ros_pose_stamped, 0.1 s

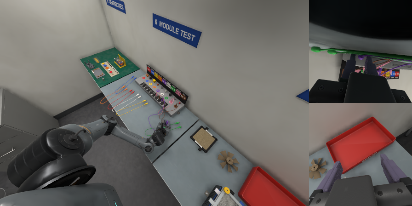R 454 -431 225, 68 -30 -67, -41 -91 0, 94. L 512 266 19, 79 35 -50, -41 91 0, 25. Base. Head 50 55. Camera 206 56 799, 37 45 -82, 77 -64 0
right_pose: {position: {x: 0.4535, y: -0.4309, z: 0.2251}, orientation: {x: 0.894, y: -0.189, z: 0.396, w: 0.086}}
right_gripper: {position: 0.0940}
left_pose: {position: {x: 0.5119, y: 0.2658, z: 0.0193}, orientation: {x: -0.180, y: 0.847, z: 0.105, w: 0.489}}
left_gripper: {position: 0.0248}
base: {forward: 0.0000, left: 0.0000, turn_left: 0.000}
head: {pan: 0.881, tilt: 0.956}

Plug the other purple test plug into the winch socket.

left_pose: {position: {x: 0.5117, y: 0.2657, z: 0.0194}, orientation: {x: -0.180, y: 0.847, z: 0.105, w: 0.489}}
left_gripper: {position: 0.0000}
base: {forward: 0.0001, left: -0.0001, turn_left: 0.000}
